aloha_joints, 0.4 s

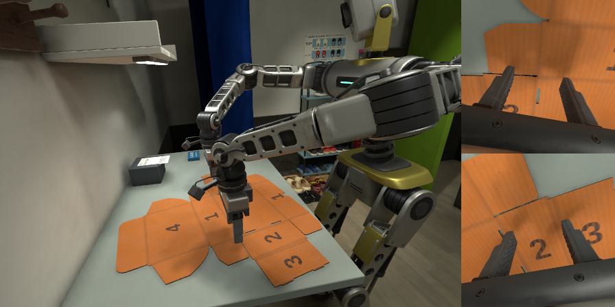R joints 97 21 -121 74 -73 64 -133, 524 -125 36, -1 3 -100, 0 -100 -3, 60. L joints 92 27 -113 75 99 -68 46, 524 154 35, 0 -3 -100, 0 -100 3, 60. Torso joints 425. Base. Camera 617 600 412, -20 -91 -36, -97 24 -7
[1.612, 0.476, -1.970, 1.316, 1.735, -1.193, 0.798, 0.55, 1.693, 0.361, -2.119, 1.284, -1.269, 1.112, -2.327, 0.55, 0.425, 0.000, 0.000, 0.000]

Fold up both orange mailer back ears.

[1.578, 0.419, -1.938, 1.058, 1.821, -1.222, 0.587, 0.55, 1.633, 0.326, -2.064, 1.032, -1.204, 1.170, -2.530, 0.55, 0.425, 0.000, 0.000, 0.000]
